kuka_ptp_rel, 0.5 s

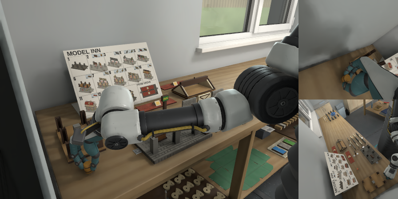R joints 22 0 62 -23 -53 39, 558 -283 18, 0 0 -100, 86 -51 0, 16, tips 15 30 124, 24 62 125, 6 61 125, -10 40 65, -21 39 59. Torso joints 463. Base. Camera 415 161 400, -6 -91 -40, -100 8 -2

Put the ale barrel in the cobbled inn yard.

PTP_REL {A1 -2.74, A2 0.65, A3 13.27, A4 2.37, A5 -10.30, A6 -3.15}
GRIP(1.3)
SET_thumb({thumb_x -1.0, thumb_y -2.5, thumb_z 0.8})
SET_index({index_x -0.1, index_y -0.2, index_z 0.3})
SET_middle({middle_x 0.0, middle_y -1.5, middle_z -0.6})
SET_ring({ring_x 0.1, ring_y 1.0, ring_z -2.6})
SET_little({little_x 1.0, little_y 1.0, little_z -2.2})
